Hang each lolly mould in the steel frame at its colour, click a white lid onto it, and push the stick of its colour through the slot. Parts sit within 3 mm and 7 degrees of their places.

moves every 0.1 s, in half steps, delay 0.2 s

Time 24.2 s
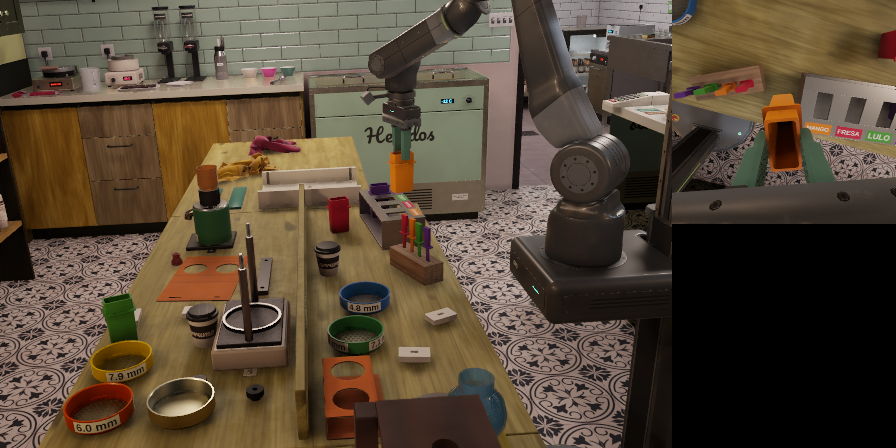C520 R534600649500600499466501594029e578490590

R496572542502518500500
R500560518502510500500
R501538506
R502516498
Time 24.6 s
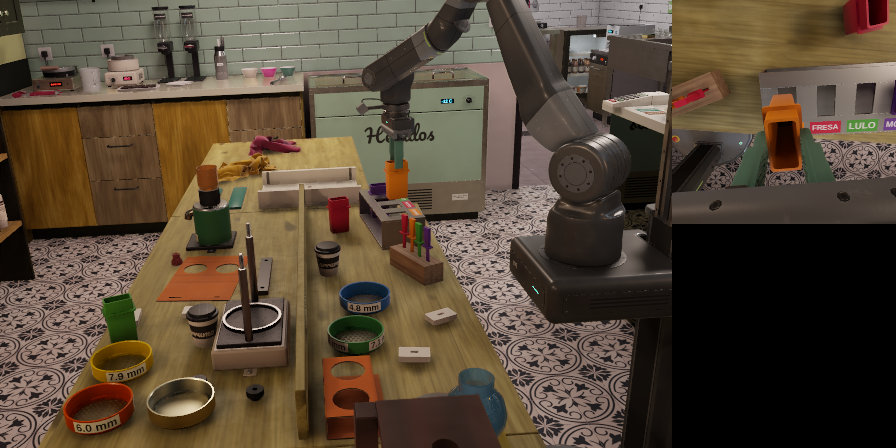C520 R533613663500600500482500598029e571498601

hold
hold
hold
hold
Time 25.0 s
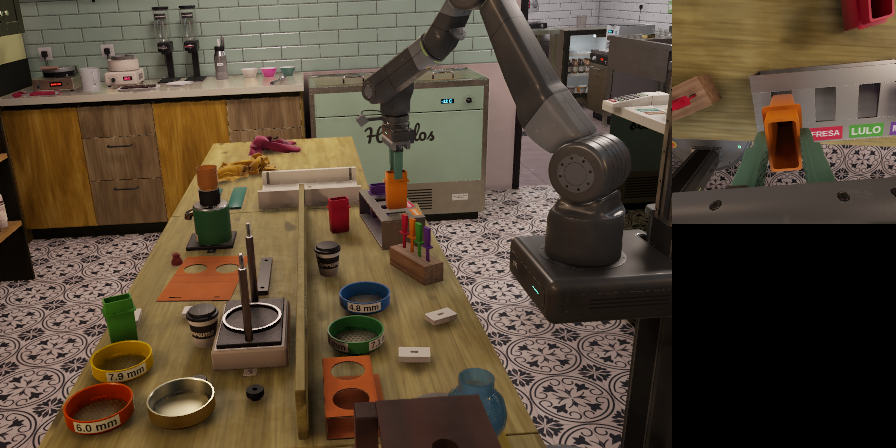C520 R533617663500600500482500598029e570499602

hold
R503498496
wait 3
R503508496
R503516496
R502522498
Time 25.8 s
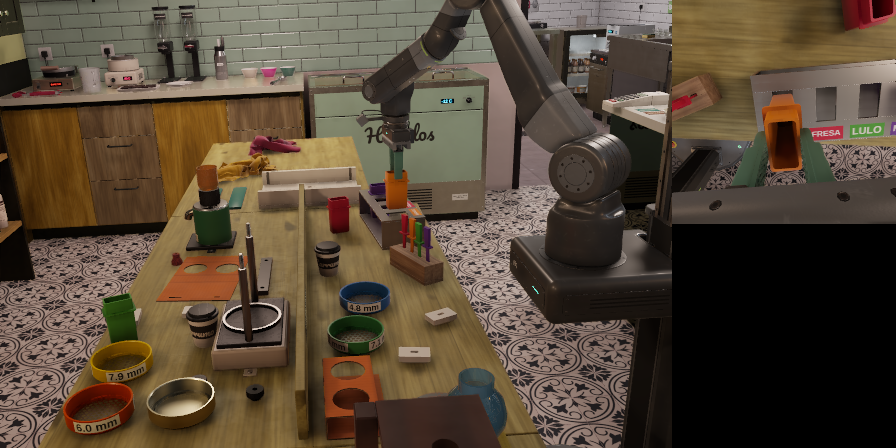C520 R533618663500600500482500598029e570499602

R502522498
R502528498500502500500
R500536498
R500544498
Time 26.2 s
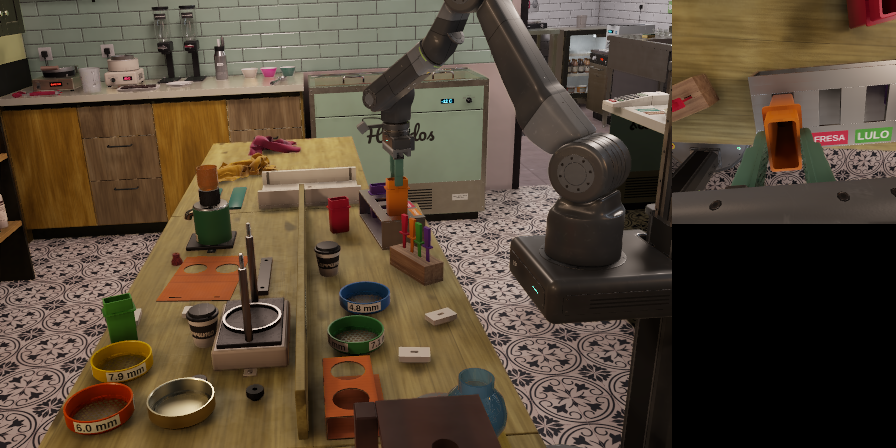C520 R533624663500600500483500599029e568502604

R502550498
R502550498
R502546498
R502534498
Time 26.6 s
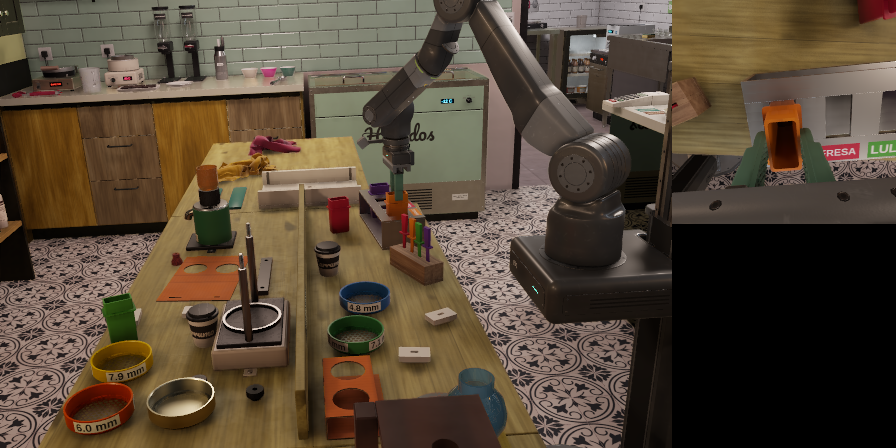C520 R533635663500600500483500599029e564507608

R502522498500500500516
R500508498
hold
hold
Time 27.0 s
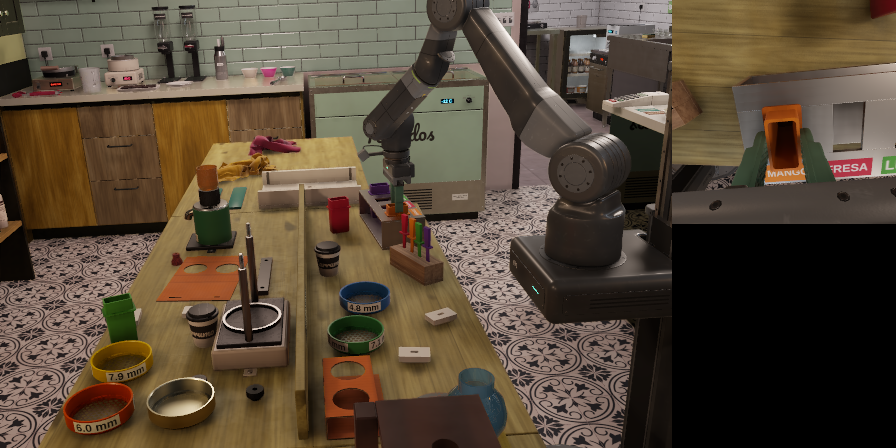C520 R533640663500600500483500599045e562510610

R502498498
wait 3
R502486498
R500474498502500500503
R496468501
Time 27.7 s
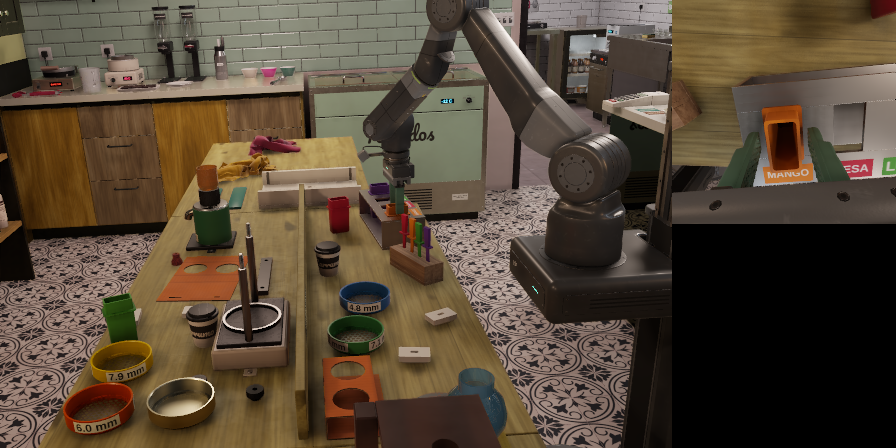C520 R533639663500600500483500599045e562509610

R485470508500498500500
R465476524500496500500
R442482539500492500500
R425486549500490500500
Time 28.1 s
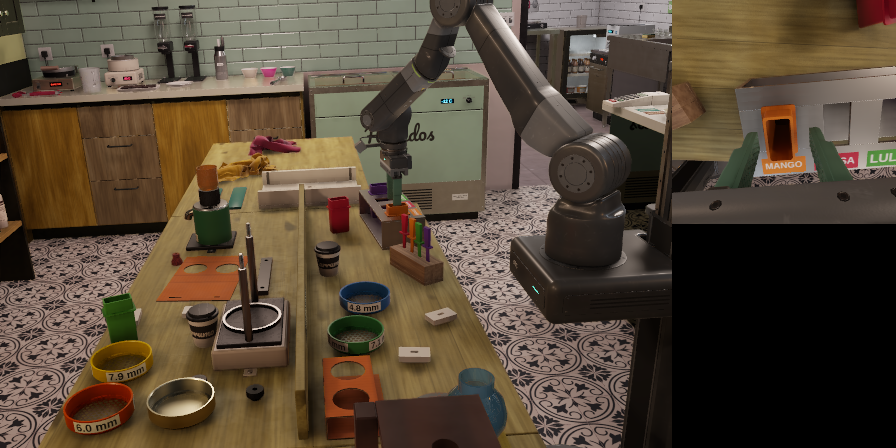C520 R529633665500600500482500598048e562508609

R416490553500488502500
R412492555500488502500
R414492555500490500500
R420494552500490500500
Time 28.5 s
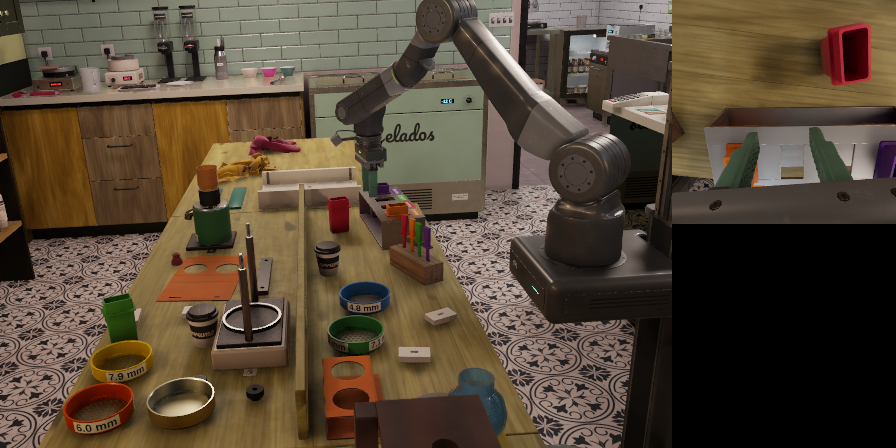C520 R511631677500600500473500596048e554519614

R431496545502490502500
R451496532502494502500
R471498518
R487498506
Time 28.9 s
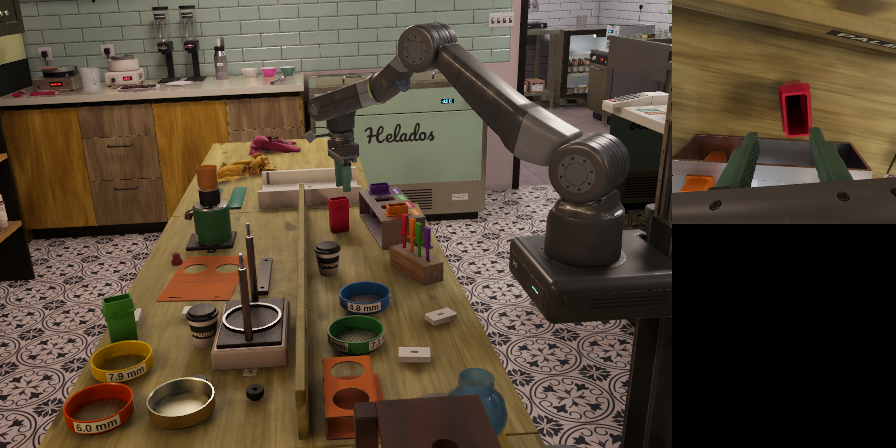C520 R495630688500600500467500594048e546533619

hold
R502498498
hold
hold
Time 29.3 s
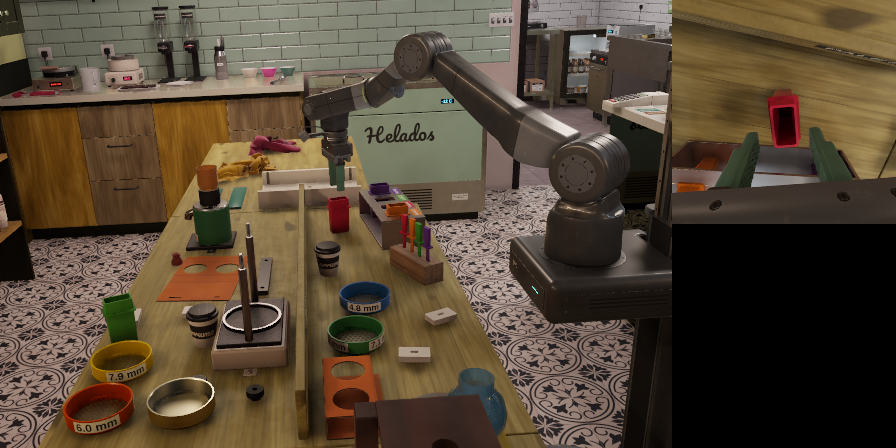C520 R494630688500600500467500594048e545536619

hold
R502508498
R502522498
R502536498
R502540500
R502536498
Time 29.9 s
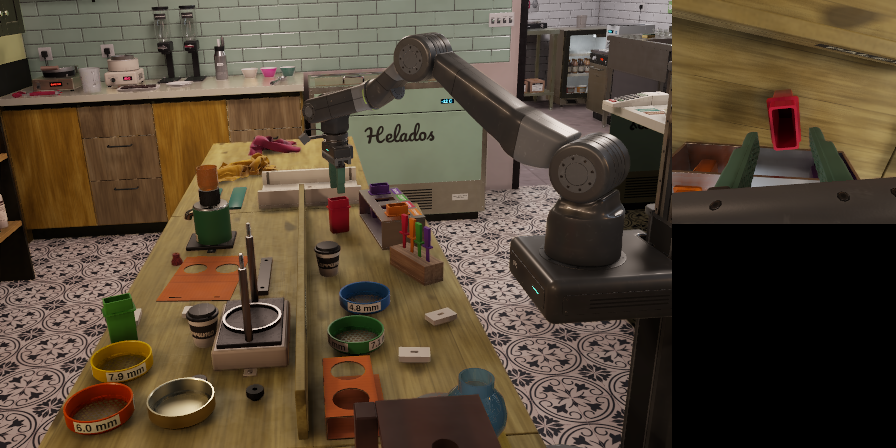C520 R494635688500600500467500594048e545538620

R502526498
R502512498
hold
hold
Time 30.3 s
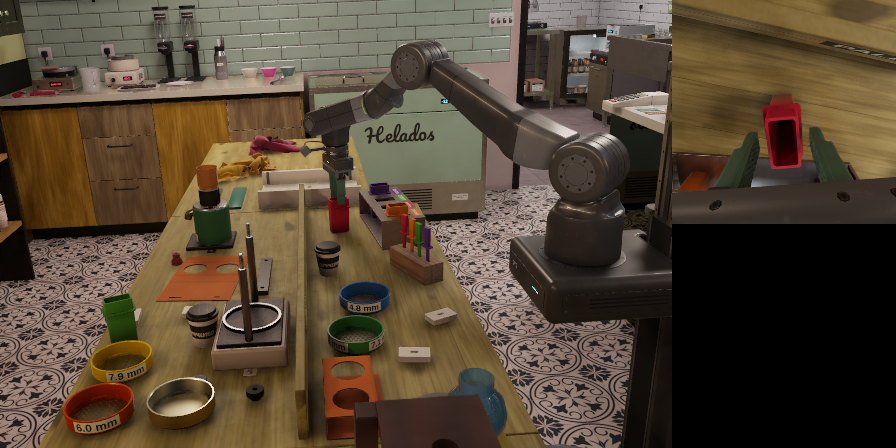C520 R494641688500600500467500594048e543541621

R500498498500500500476
hold
hold
hold
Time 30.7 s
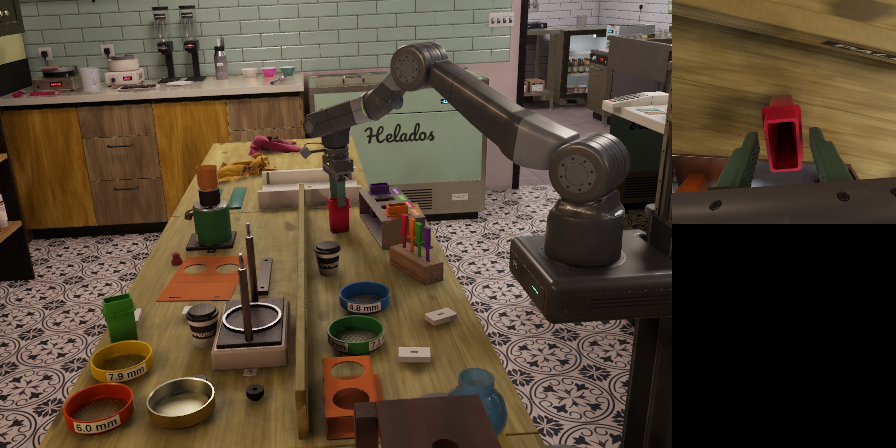C520 R494641688500600500467500594048e543541621

hold
hold
R502496498
R502484498
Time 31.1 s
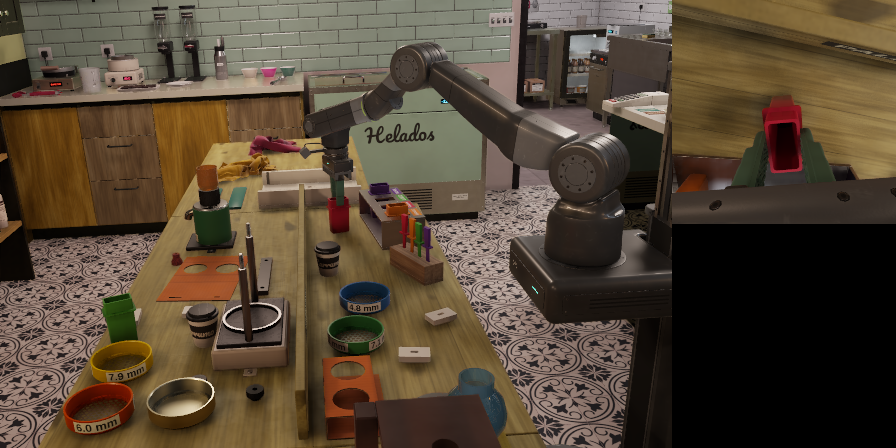C520 R494641688500600500467500594029e543541621

R502468498
R504440497500502500500
R509416495500506500500
R521400493500508500500
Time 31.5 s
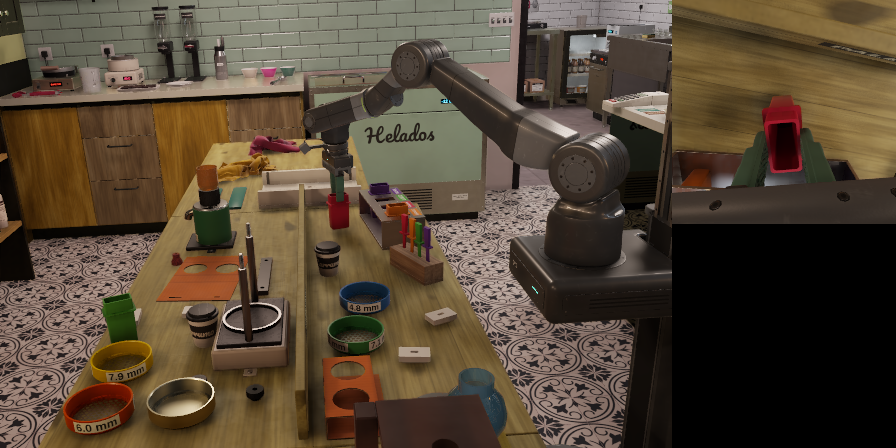C520 R494635688500600500468500595029e545538620

R536400491500508500500
R554418485500508500500
R575444480500508500500
R594472474500510500500
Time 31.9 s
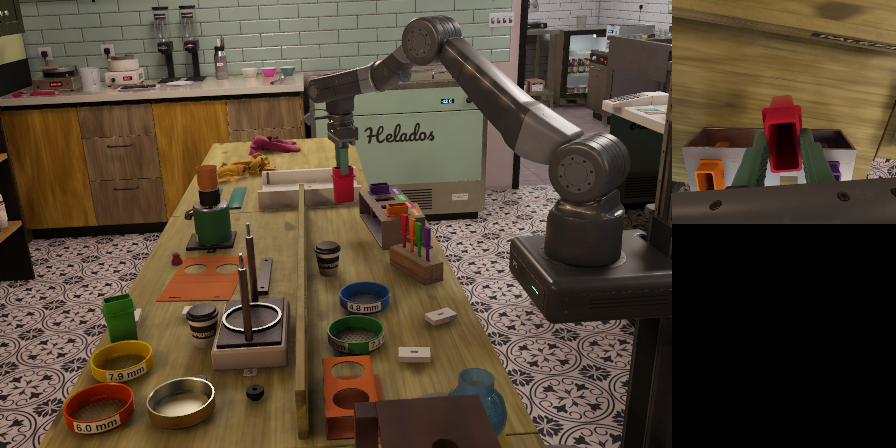C520 R501615686500600500474500596029e552523616

R603492471500510500500
R598508473500508498500
R586516477498506498500
R559520484498504500500
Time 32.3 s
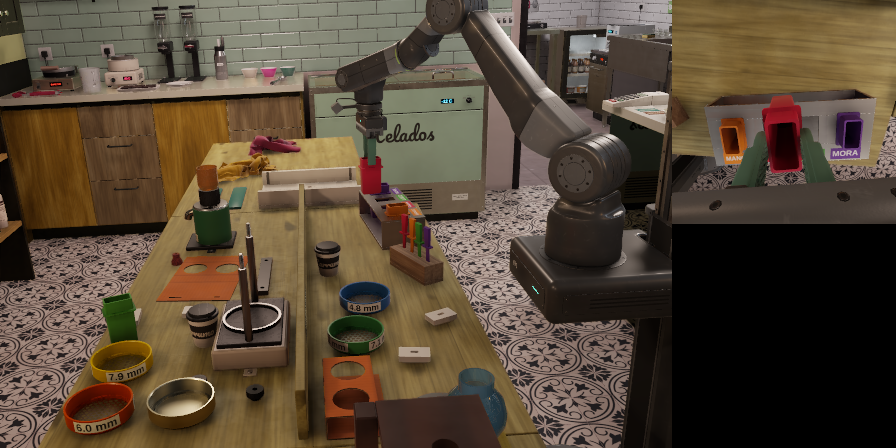C520 R524613681500600500481500598029e564509611

R530520490500502500500
R511512495
hold
R502498498
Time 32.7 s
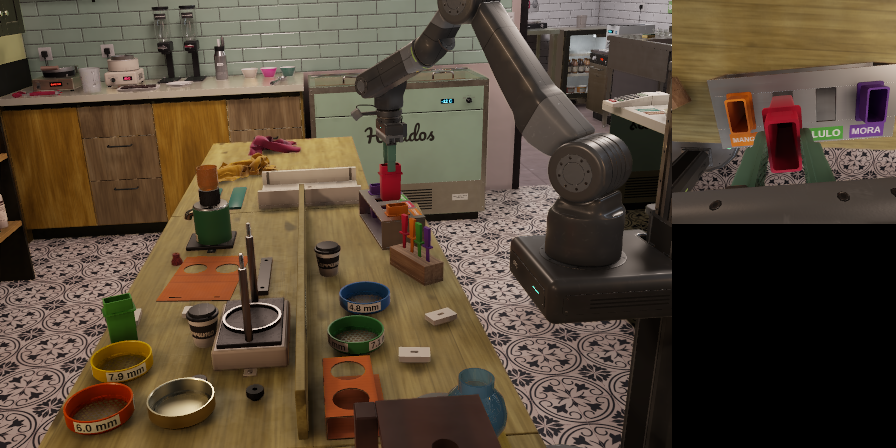C520 R530617679500600500482500598029e567507611

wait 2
R500506498
R500516498
R500522498
R500524498502502500500
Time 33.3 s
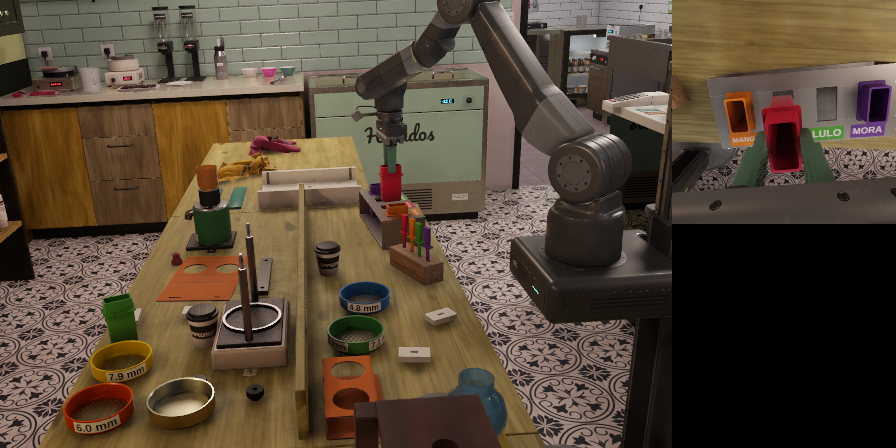C520 R530618679500600500482500598029e567508612

R502528498
R502534498
R502544498
R502550498
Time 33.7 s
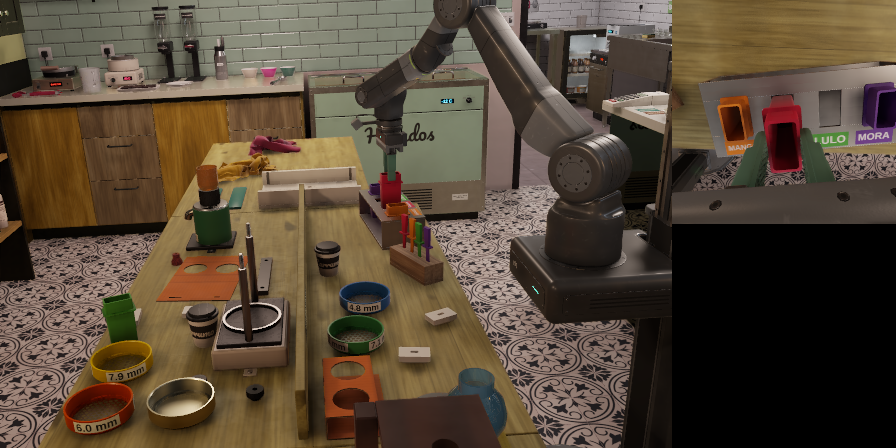C520 R530624679500600501483499599029e565510614

R502550498
R502546498
R500534498
R500520498500500502516
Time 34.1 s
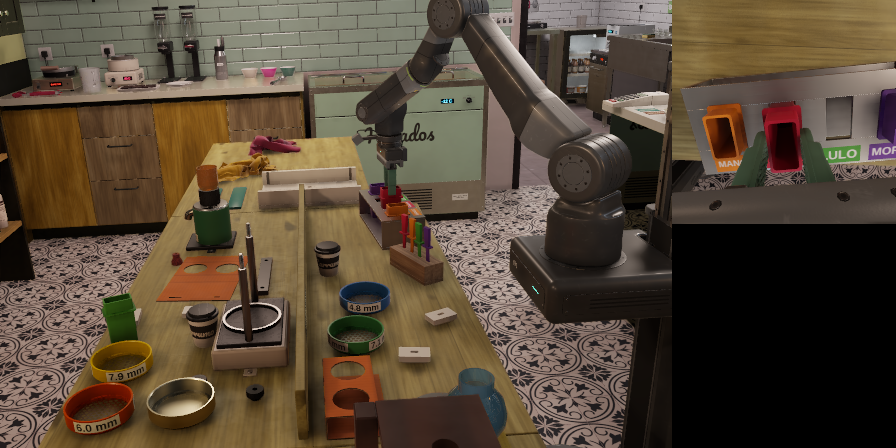C520 R530636679500600501483499599029e562516617

R502508498
R502500498500500500500
hold
hold
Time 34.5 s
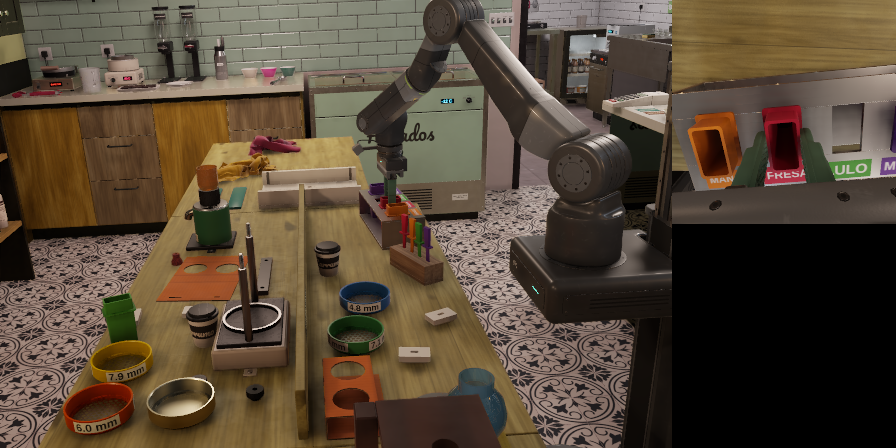C520 R530639679499600500483499599037e561517618

hold
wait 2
R502488498
R502476498
R502460498
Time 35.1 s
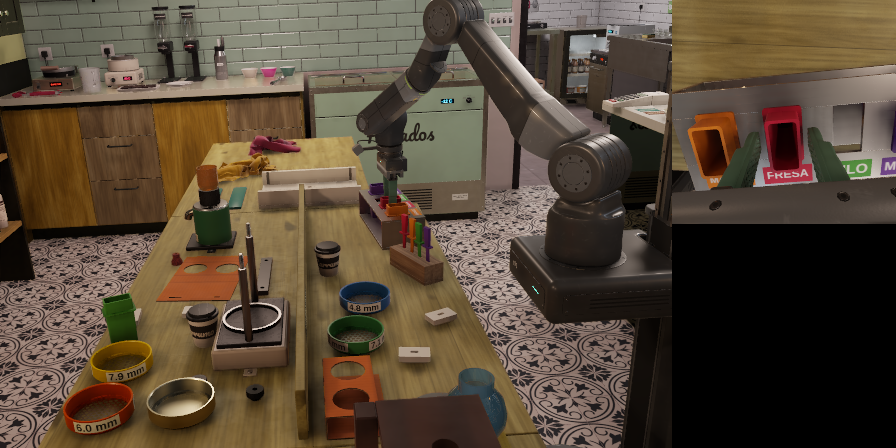C520 R530639679500600500483500599045e561517618

R502450498
R502458498
R500470498
R500486498
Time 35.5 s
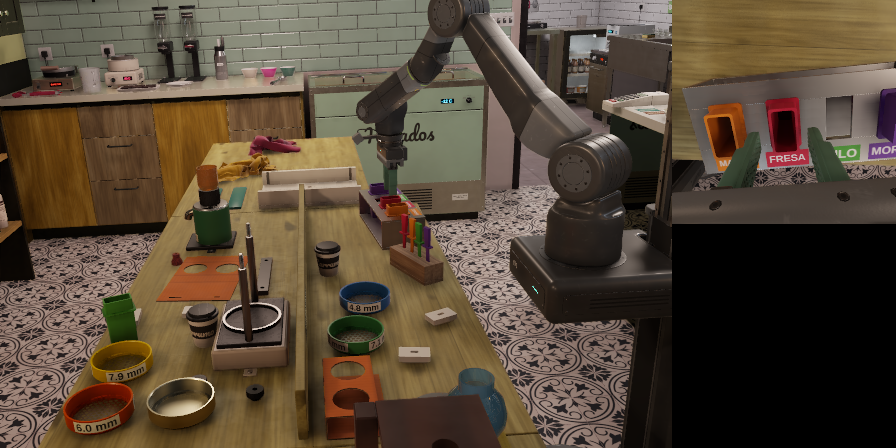C520 R530630679500600501483499599045e564512615

hold
R502498498
hold
B501500500
B508501500
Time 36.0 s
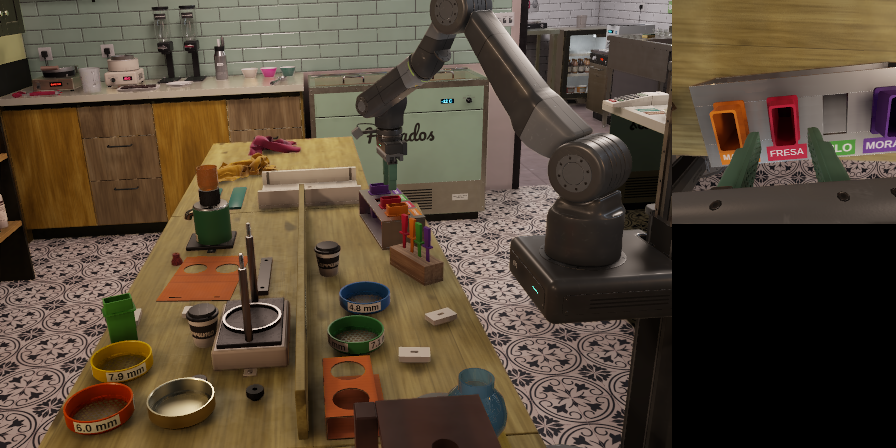C520 R530628679500600500483500599045e564512615

B520502500
B535502499
B547503499
B555504499
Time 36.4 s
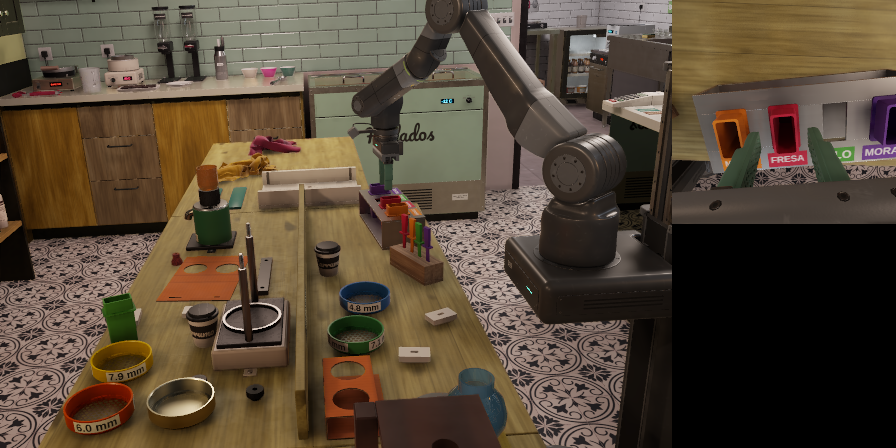C520 R523628678499600500483500599045e556512614

B558504499
B558504499
B553504499
B545503499
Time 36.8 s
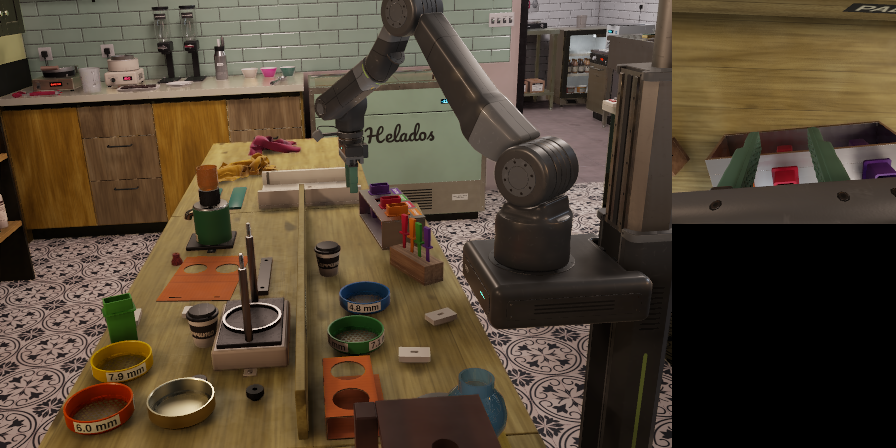C520 R497628676500600500483500599045e532512611

B534502500
B521501500
hold
hold
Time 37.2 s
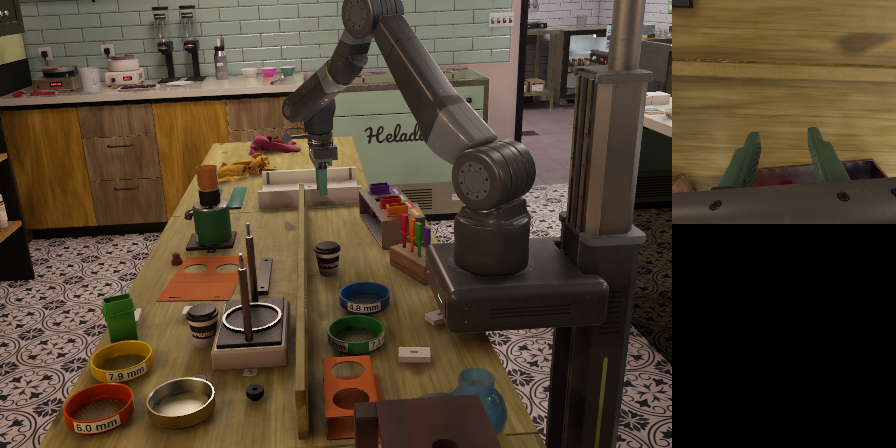C520 R482628674500600500484500599045e516511609

hold
hold
hold
hold
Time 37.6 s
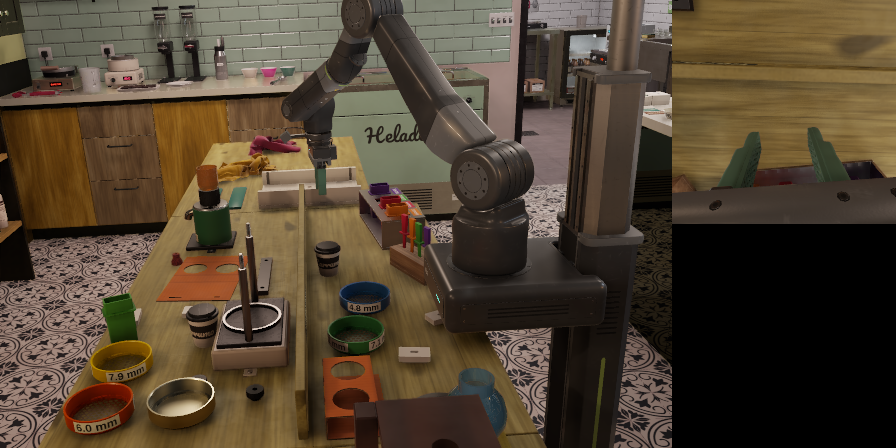C520 R482628674500600500484500599045e516512609

hold
R495498489500500500503
R485498476
R468498453
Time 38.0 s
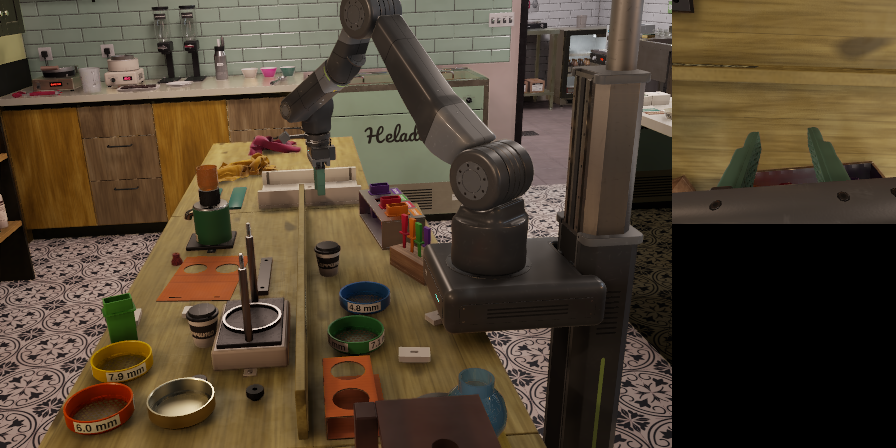C520 R482628673500600500484500599045e516511609

R454498435500498500500
R446500422500496500500
R443500416500494500500
R439498413500494500500
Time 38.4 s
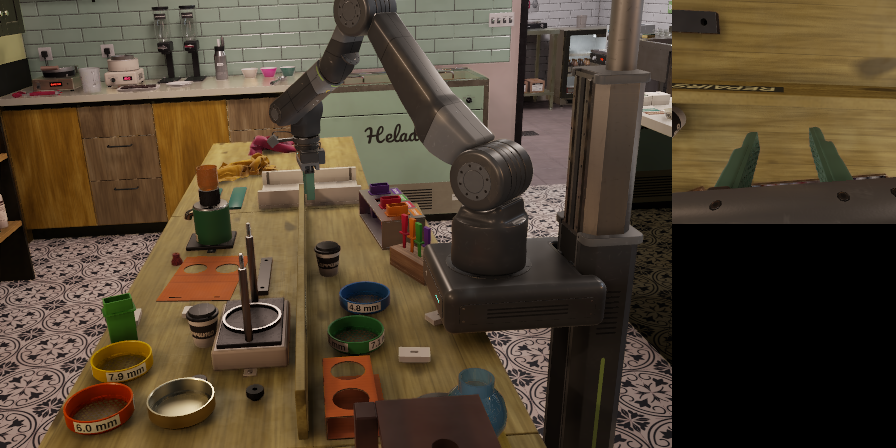C520 R471628658500600500482500598048e511509602

R439498413500494500500
R439500413500494502500
R439500413500494502500
R441498413500494500500
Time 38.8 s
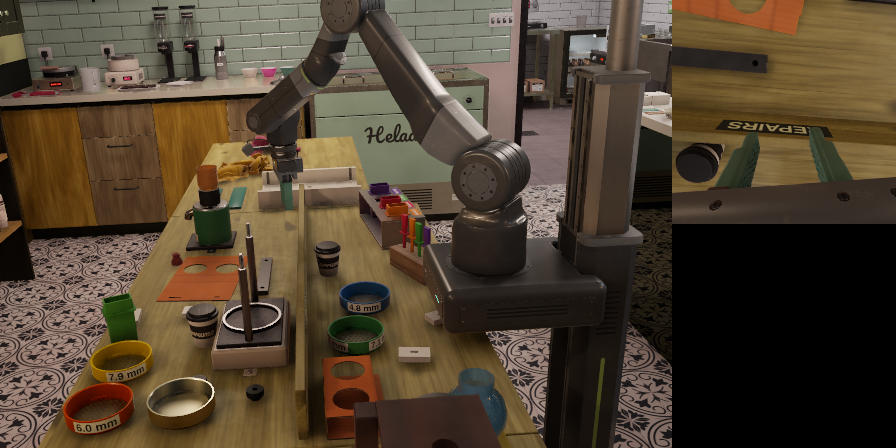C520 R457629640500600501477499597048e505507591

R439498413498494500500
R439498413
R439500413500496502500
R439500413500494502500
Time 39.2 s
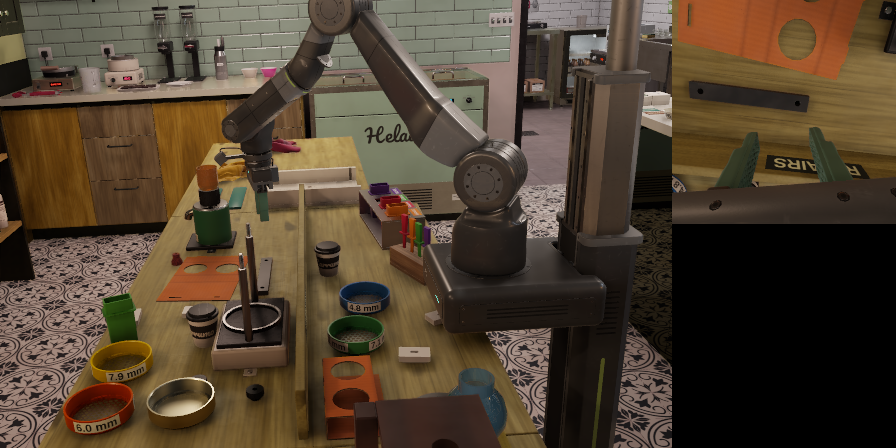C520 R443629621500600500474500596048e499508580

R439498413500494500500
R441498413500494500500
R441498413500494500500
R439500413500494502500
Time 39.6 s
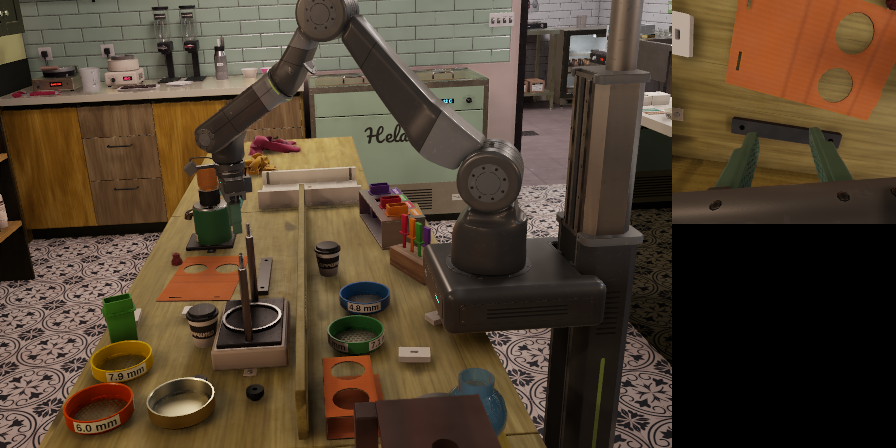C520 R431629604500600501470499595048e493510570

R439500413498494502500
R439498415498494500500
R439498415500494500500
R439500413
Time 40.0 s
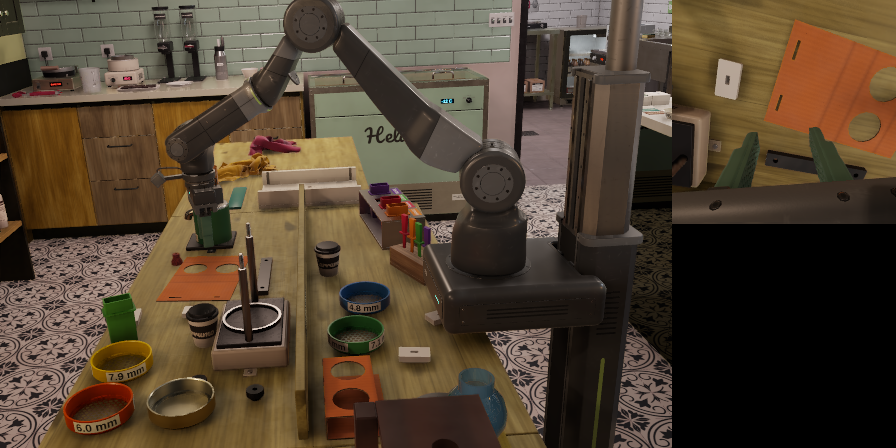C520 R415629583500600500465500594048e487514560

R441500413500496502500
R439498415500494502500
R439498415498494500500
R439500415498494500500
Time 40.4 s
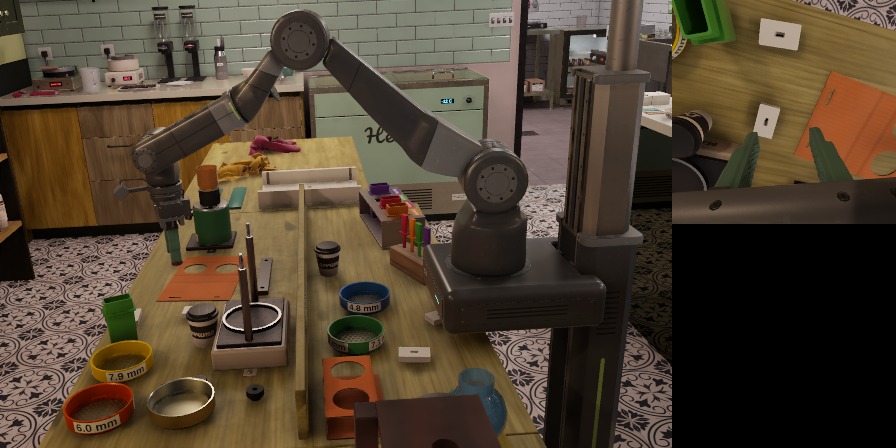C520 R403629566500600501462499592048e481521549

R441500415500494502500
R446500422500496502500
R451500431
R464502451500498500500
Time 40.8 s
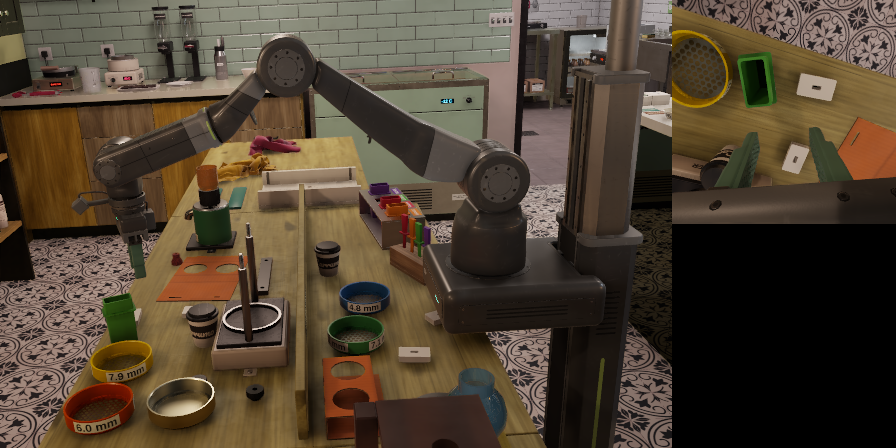C520 R390629548500600500458500591048e474532540

R480502471
R493500489
hold
R502500500
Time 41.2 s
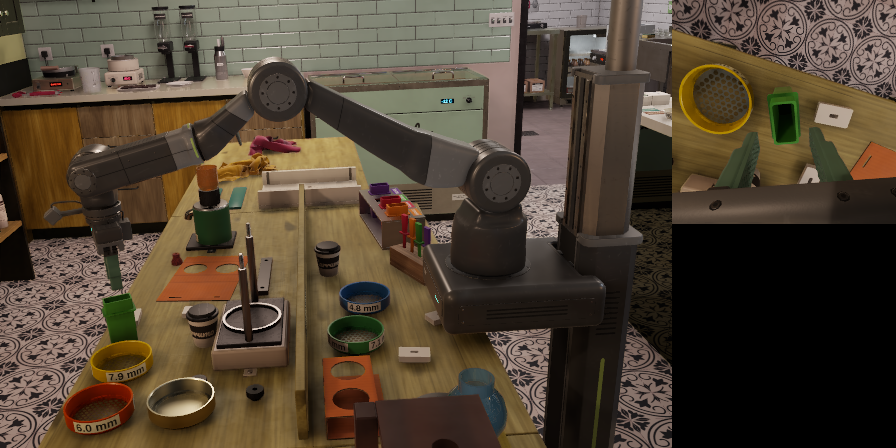C520 R384630541500600501458500591048e471538536

hold
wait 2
R504498503
hold
R502498502
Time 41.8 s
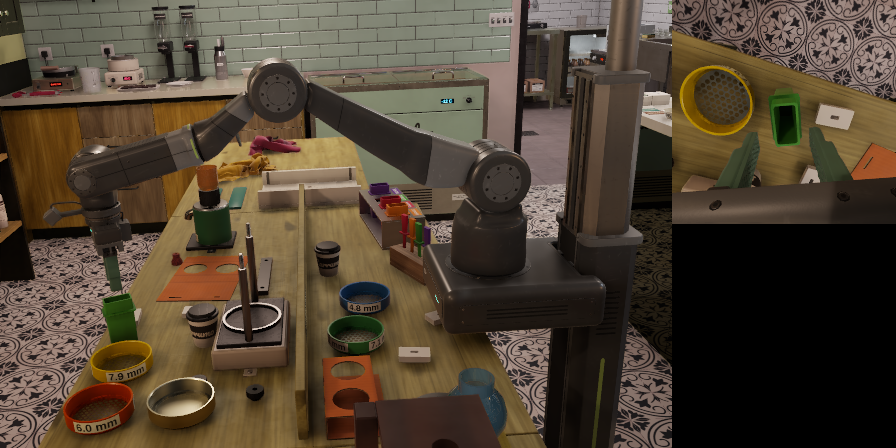C520 R385630541500600500458500591048e471538536

R502498502
hold
hold
R502508500
